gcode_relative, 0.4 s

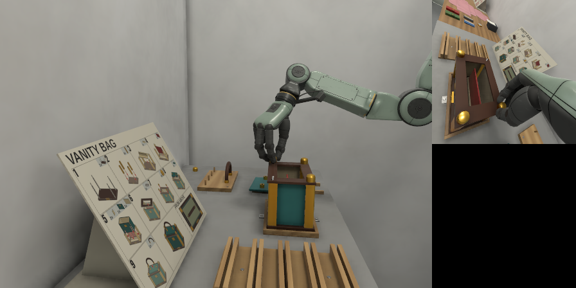R 607 129 156, -1 0 -100, 50 87 -1, 12, tips 20 39 148, 31 70 150, 7 71 149, -13 49 72. Base. Camera 389 1086 373, 38 -91 -18, -92 -39 -1

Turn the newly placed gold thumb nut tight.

G91 G1 X0.3 Y0.2 Z-0.1 A0.1 B0.0 C-30.4 S0.1
M100 (ring) 0.0 0.8 -2.9
